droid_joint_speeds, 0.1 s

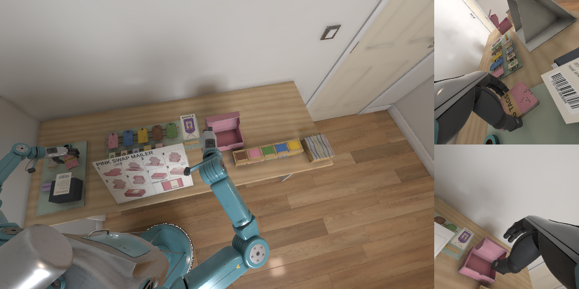R joints 75 46 -48 107 56 -73 30, 570 -195 415, 29 11 -95, 89 33 31, 55, tips 15 12 124, 21 82 125, 4 82 126. L joints 17 70 -30 58 122 -57 -84, 385 563 72, 0 0 -100, -74 67 0, 59, tips 15 -8 125, 21 -82 125, 4 -83 125. Torso joints 406. Base. Camera 257 -316 1151, 40 11 -91, 31 -95 2

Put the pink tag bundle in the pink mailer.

[0.00, 0.00, 0.00, -0.01, 0.00, 0.01, -0.01, 0.42, 0.000, 0.000, 0.000, 0.000, 0.000, 0.000, 0.000, 0.000, 0.000, 0.05, 0.63, -0.47, 1.08, 0.18, 0.82, 1.03, 0.54, 0.000, 0.000, 0.000, 0.000, 0.000, 0.000, 0.000, 0.000, 0.000, 0.000, 0.000, 0.000, 0.00]
